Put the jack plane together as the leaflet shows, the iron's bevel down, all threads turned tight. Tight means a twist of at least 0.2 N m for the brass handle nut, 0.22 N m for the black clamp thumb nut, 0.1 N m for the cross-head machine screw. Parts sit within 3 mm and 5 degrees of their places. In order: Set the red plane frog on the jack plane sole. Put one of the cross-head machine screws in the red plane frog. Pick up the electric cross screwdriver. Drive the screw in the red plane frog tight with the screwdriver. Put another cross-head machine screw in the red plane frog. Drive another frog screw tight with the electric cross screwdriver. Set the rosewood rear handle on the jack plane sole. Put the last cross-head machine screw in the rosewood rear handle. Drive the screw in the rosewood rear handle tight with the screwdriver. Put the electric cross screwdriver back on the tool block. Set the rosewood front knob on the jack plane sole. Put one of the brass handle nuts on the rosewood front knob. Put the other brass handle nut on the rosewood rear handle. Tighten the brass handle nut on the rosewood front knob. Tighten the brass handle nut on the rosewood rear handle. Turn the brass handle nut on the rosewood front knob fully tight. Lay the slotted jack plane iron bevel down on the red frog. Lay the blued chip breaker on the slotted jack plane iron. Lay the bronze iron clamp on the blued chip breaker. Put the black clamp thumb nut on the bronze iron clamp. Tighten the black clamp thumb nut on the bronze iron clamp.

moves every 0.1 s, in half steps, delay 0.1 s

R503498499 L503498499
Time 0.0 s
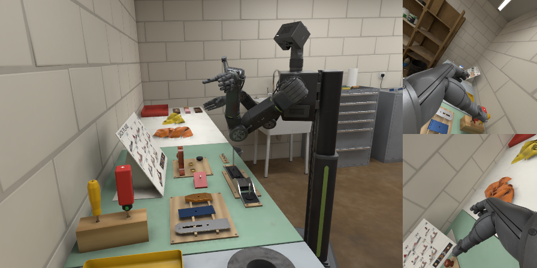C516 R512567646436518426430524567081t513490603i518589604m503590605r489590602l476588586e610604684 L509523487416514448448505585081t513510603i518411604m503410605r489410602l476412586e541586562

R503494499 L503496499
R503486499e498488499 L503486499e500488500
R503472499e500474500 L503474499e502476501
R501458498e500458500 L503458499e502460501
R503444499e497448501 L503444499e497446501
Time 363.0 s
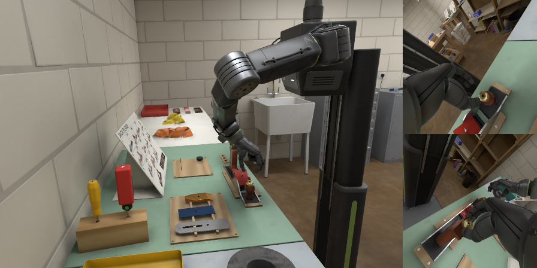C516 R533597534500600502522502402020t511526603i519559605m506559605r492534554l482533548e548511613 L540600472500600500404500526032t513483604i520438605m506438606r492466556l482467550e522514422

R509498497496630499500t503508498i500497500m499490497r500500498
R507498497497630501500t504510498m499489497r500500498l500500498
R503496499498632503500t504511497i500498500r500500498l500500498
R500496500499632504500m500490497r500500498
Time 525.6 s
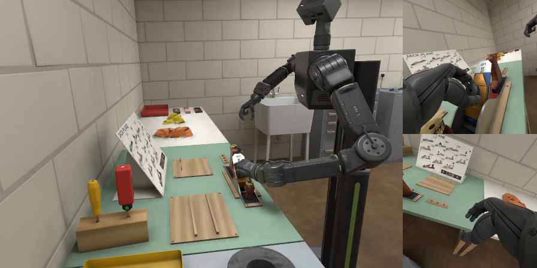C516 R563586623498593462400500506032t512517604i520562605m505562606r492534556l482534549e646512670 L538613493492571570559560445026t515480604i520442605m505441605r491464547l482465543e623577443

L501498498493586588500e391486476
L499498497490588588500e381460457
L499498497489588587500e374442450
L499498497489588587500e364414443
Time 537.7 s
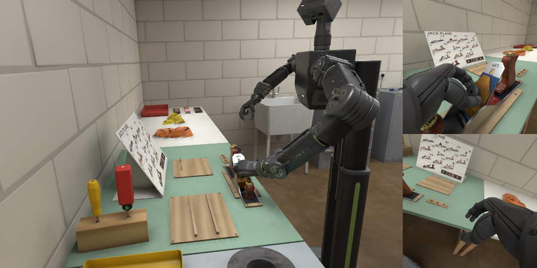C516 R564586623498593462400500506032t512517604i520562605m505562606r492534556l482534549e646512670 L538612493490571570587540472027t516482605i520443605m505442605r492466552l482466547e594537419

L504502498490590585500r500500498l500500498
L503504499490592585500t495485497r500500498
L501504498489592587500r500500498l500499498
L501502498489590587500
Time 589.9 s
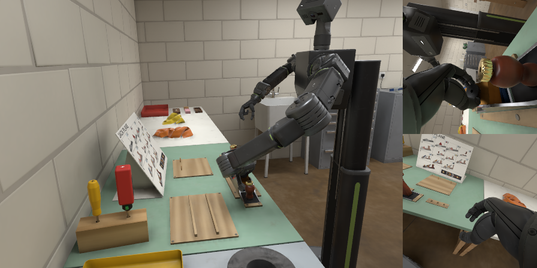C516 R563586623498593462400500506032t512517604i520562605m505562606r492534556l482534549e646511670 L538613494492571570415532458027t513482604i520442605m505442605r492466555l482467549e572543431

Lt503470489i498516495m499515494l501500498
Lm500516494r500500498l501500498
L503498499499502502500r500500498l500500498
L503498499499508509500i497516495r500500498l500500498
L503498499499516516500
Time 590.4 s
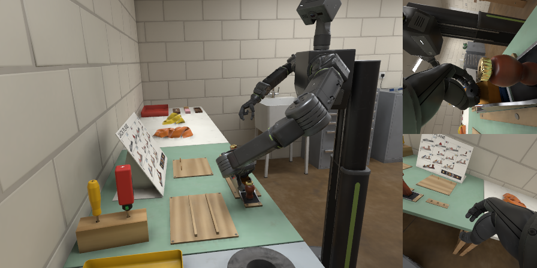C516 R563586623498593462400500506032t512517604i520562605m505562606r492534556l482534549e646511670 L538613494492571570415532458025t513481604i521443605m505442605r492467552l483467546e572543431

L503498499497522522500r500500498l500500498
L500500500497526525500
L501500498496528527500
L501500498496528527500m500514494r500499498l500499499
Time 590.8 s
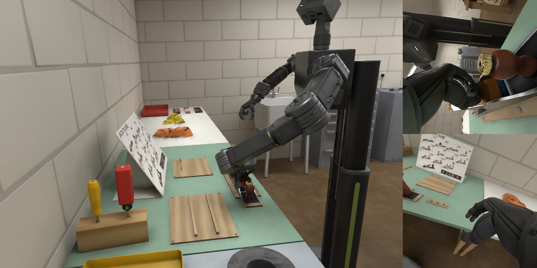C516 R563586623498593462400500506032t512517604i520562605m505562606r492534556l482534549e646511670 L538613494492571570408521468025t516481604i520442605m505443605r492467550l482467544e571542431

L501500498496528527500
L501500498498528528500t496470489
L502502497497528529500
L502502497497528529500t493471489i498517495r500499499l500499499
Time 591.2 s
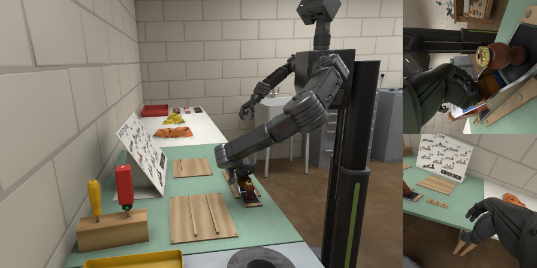C516 R563586623498593462400500506032t512517604i520562605m505562606r492534556l482534549e646511670 L538613494492571570402507482024t520480604i520442605m504444605r492466548l482466543e571541431

L502502497495528528500
L501500498496528527500t491471489
L500498500496528527500
L499498502496526527500t489471488i498515495r499499500
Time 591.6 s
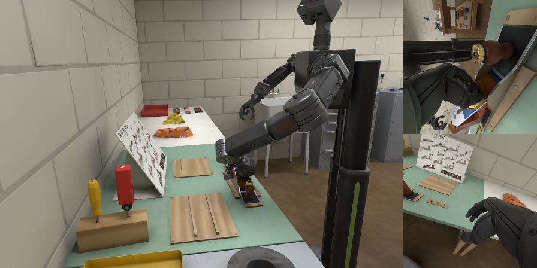C516 R563586623498593462400500506032t512517604i520562605m505562606r492534556l482534549e646511670 L538613493492571570400492497023t520479604i520443605m504444605r492465547l482465542e571539431

L499496502498520520500
Lt487472488
hold
Lt485473488m501515494
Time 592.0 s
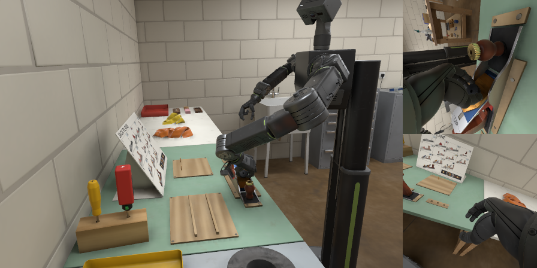C516 R563586622498593462400500506032t512517604i520562605m505562606r492534556l482534549e646511670 L538613493492571570402482507023t521478604i520443605m504443605r491464547l482465542e570539431

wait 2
L502496501t492486496i499508498m501508497
Lt501500500i500501500m500501500
Lt500501500i500499500m500499500
Lt499502500i500499500m500498500
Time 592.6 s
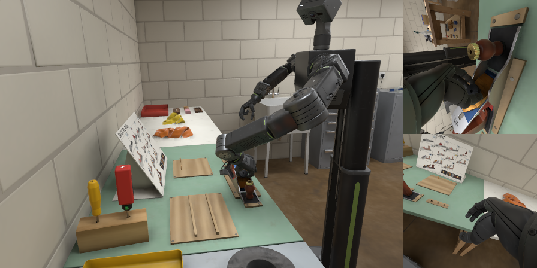C516 R563586623498593462400500506032t512517604i520562605m505562606r492534556l482534549e646511670 L538613494492571570402482507024t523479604i520442606m503443605r491464547l482465542e571539431

Lt497502500i500499500m500498500
L502496497t498502500i500498500m500497500
L502488489t495509500i499492499m501491499r500500501l500501503
L505478479t493510500i499490499m501491499r500502505
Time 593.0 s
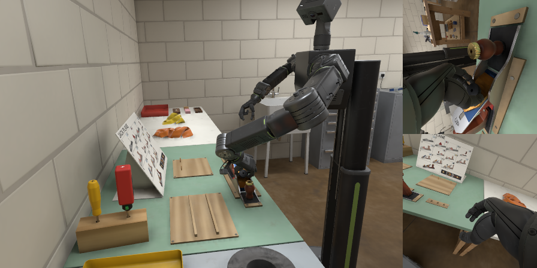C516 R563586623498593462400500506032t512517604i520562605m505562606r492534556l482534549e646511670 L538613493492571570402481507030t521482604i521439606m503439605r491464547l482465543e571538430

L506468470495496497500t493507501i499494500m502494500r500501504l500502505
L505462465491490492500t495502500i500498500l500501503
L504462469483480486500r500500502
L500468478479474481500i500501500m500501500l501500501
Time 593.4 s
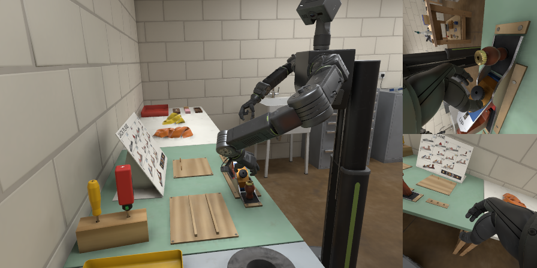C516 R563586623498593462400500506032t512517604i520562605m505562606r492534556l482534549e646511670 L538608489491573568401484505046t514490604i520432605m505432605r491465552l481467547e574535428

L499474484474470477500r500500502l501500501
L498476489473468476500t499500500r500500502l501500501
L498476489471466475500l500500501e493482500
L500478490471466475500l500500502e490476500
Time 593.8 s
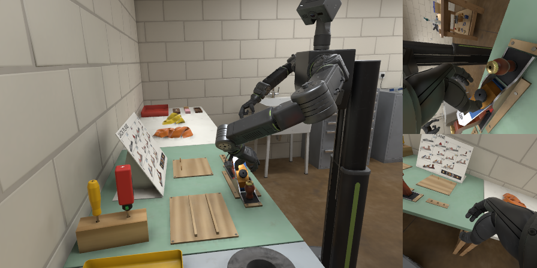C516 R563586623498593462400500506032t512517604i520562605m505562606r492534556l482534549e646511670 L538604486490583555401495490044t513489604i520432605m505432605r491466554l482467548e574532427

L498478489471466475500r500500501
L498478489471466475500
L498478489471466475500e488478504
L498478489471466475500e484474506
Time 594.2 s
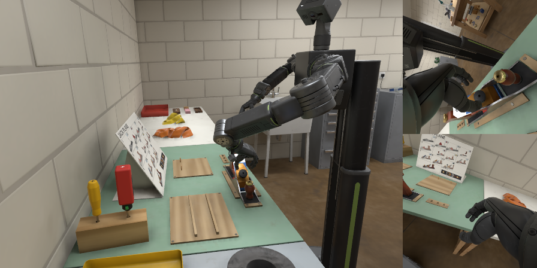C516 R563586623498593462400500506032t512517604i520562605m505562606r492534556l482534549e646512670 L537601484493592540404506471044t513489604i520432605m505432605r491466555l482467550e572529427

L497478491471466475500e484466506
L495478489471466475500e483468508
L497478491471466475500e482470509
L497478491469466474500e480472511
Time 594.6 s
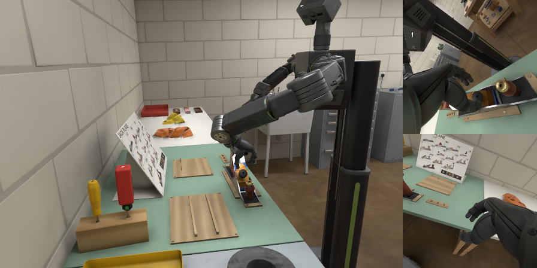C516 R563586623498593462400500506032t512517604i520562605m505562606r492534556l482534549e646512670 L537598481500597524413512452044t513489604i520432605m505432605r491466555l482467550e570524428

L495478489469466474500e483476510
L496480488471466475500e487482508
L496480488471466475500
L496480488471466475500
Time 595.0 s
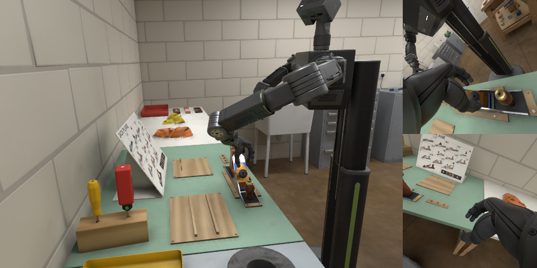C516 R563586623498593462400500506032t512517604i520562605m505562606r492534556l482534549e646511670 L536595479511599509426514435044t513489604i520432605m505432605r491466555l482467550e568521429

L495480489471466475500e482484512
L495480489471466475500e482478512
Re496500499 L495480489471466475500e480470515
L496480488471466475500t500502500i500497500m500497500e481468516
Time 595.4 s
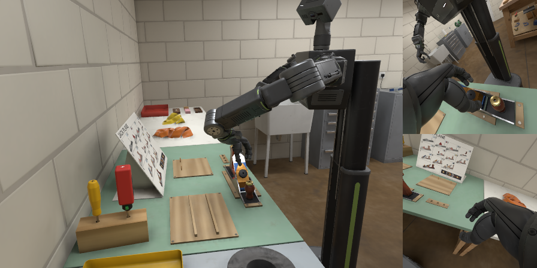C516 R563586623498593462400500506032t512517604i520562605m505562606r492534556l482534549e646511670 L536592477525597496441512420044t513489604i520432605m505432605r491466555l482467550e565518431

L495480487471466475500t500508500i500492500m500492500e480468518
L496482485473466476500e485472514
L497482483476464479500e495476507
L501484481480462484500
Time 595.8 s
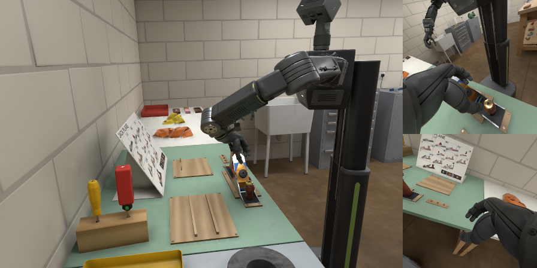C516 R563586623498593462400500506032t512517604i520562605m505562606r492534556l482534549e646511670 L535589475539591488459505409058t513496604i520425605m505425605r491466555l482467550e563513433

L503484478486458488500
L508486474490454493500
L510488471494452498500e557510456
L512488469497450501500e570516451
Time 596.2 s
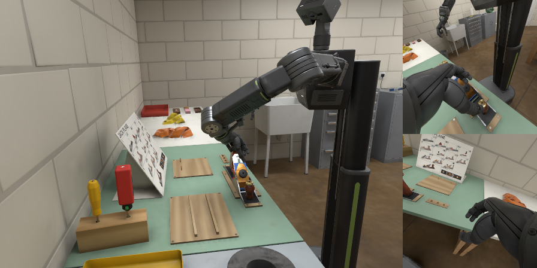C516 R563586623498593462400500506032t512517604i520562605m505562606r492534556l482534549e646511670 L536586471548587491482500402060t513497604i520425605m505425605r491466555l482467550e568512429

L513488467498450503500e580526448
L514490466499450504500e583526453
L514490466499448504500e584526456
L513488467501448503500e584522466
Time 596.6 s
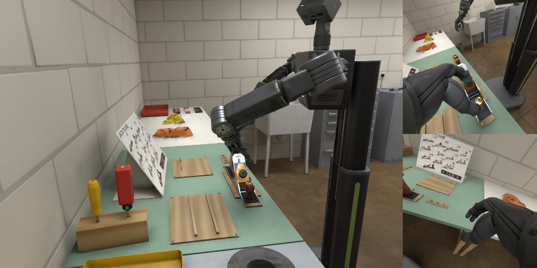C516 R563586623498593462400500506032t512517604i520562605m505562606r492534556l482534549e646511670 L537585467547588503509498400060t513497604i520425605m505425605r491466555l482467550e581516421

L513488467501448503500
L513488467499450504500
L515490467498450503500
L514488469498450503500
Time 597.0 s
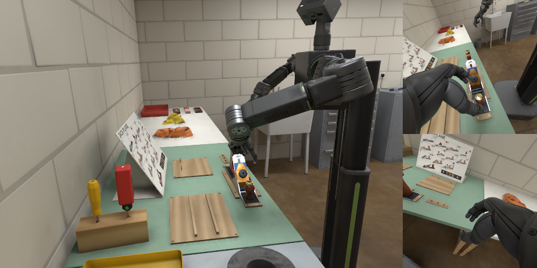C516 R563586623498593462400500506032t512517604i520562605m505562606r492534556l482534549e646511670 L539583462543589516537499407060t513497604i520425605m505425605r491466555l482467550e595520416

L514488469501448503500
L514488469499448504500
L516490470499448504500
L516490470499450504500
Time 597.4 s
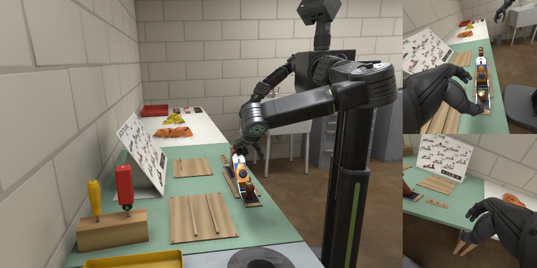C516 R563586623498593462400500506032t512517604i520562605m505562606r492534556l482534549e646511670 L540581457535590526562499421060t513497604i520425605m505425605r491466555l482467550e609523414

L515490471501454503500
L513490475501458503500
L509492480499468502500
L507494486499478502500
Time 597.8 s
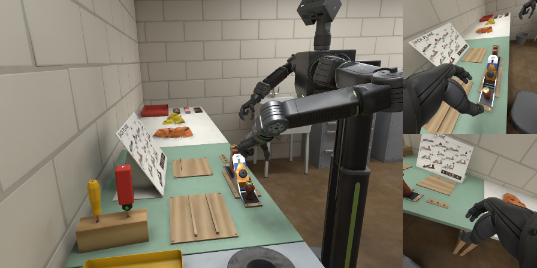C516 R563586623498593462400500506032t512517604i520562605m505562606r492534556l482534549e646511670 L542580453526591534579500439060t513497604i520425605m505425605r491466555l482467550e620525415

hold
L504498498500494500500
hold
hold
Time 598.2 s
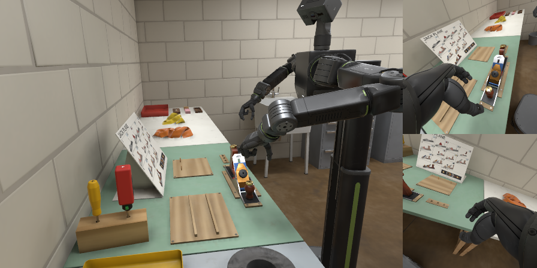C516 R563586623498593462400500506032t512517604i520562605m505562606r492534556l482534549e646511670 L543579452523591535584500445060t513497604i520425605m505425605r491466555l482467550e623525415

hold
hold
hold
hold
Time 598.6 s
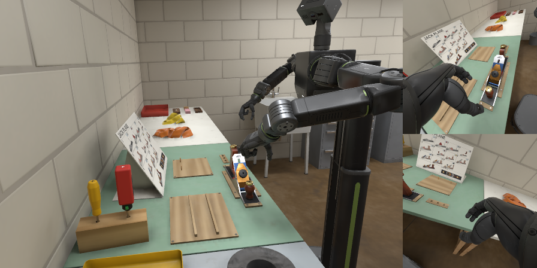C516 R563586623498593462400500506032t512517604i520562605m505562606r492534556l482534549e646511670 L543579452523591535584500446060t513497604i520425605m505425605r491466555l482467550e623525415

hold
hold
hold
hold
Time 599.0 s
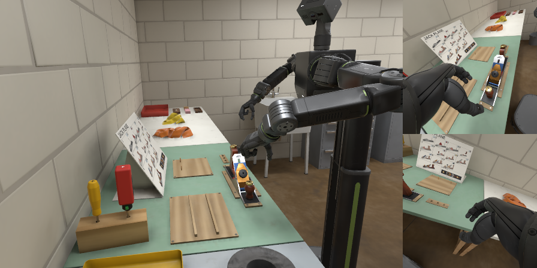C516 R563586623498593462400500506032t512517604i520562605m505562606r492534556l482534549e646511670 L543579452523591535584500446060t513497604i520425605m505425605r491466555l482467550e623525415

done
